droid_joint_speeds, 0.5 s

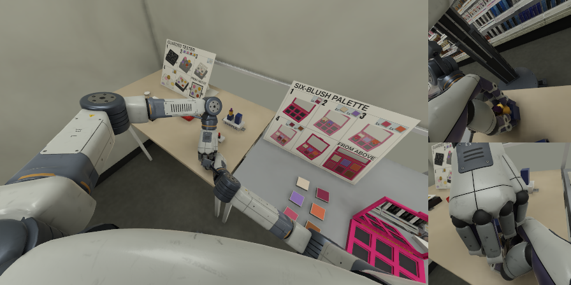R joints 17 14 -63 111 -20 -64 111, 453 102 17, 27 69 -67, 93 -37 0, 12, tips 16 28 124, 16 65 125, 7 45 62, -10 43 56, -22 42 51. L joints 80 25 -98 82 114 -95 -121, 453 103 58, 0 0 -100, 100 4 0, 17, tips 17 -30 125, 24 -61 125, 6 -64 125, -9 -40 60, -21 -39 54. Torso joints 739. Base. Head 9 52. Camera 124 10 593, 61 10 -79, 15 -99 0

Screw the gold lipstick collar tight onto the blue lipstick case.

[0.00, 0.00, 0.00, 0.01, 0.00, 0.00, 0.00, 1.00, 0.000, 0.000, 0.000, 0.000, 0.000, 0.000, 0.000, 0.000, 0.000, 0.000, 0.000, 0.000, 0.000, 0.000, 0.000, -0.07, 0.59, 0.05, 0.53, -0.01, 1.15, 1.59, 0.79, 0.001, 0.002, 0.000, 0.000, -0.001, 0.000, 0.000, -0.002, 0.000, 0.000, 0.000, 0.000, 0.000, 0.000, 0.000, -0.001, 0.000, 0.000, 0.000, 0.00, 0.00]
